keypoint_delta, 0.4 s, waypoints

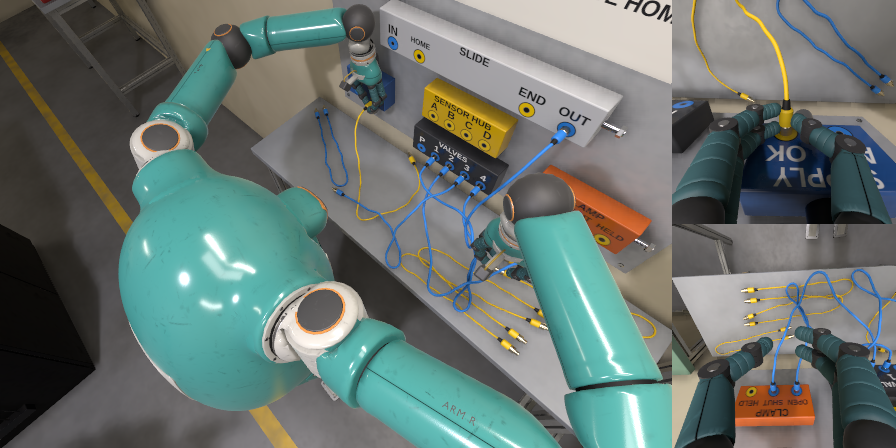R 213 621 250, 9 99 8, -69 1 73, 24, tips 0 -21 145, 12 20 146, -12 20 146. L 1 699 772, 6 100 5, -67 0 74, 9, tips 0 15 144, 12 -11 146, -12 -10 146. Base. Camera 1675, -11 86 49, 99 13 0

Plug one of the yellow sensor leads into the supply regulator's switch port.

R500500500503500496497500503t500500500i500500500m500500500 L494489490496501504502501498t500502500i500498500m500498500 B500500500
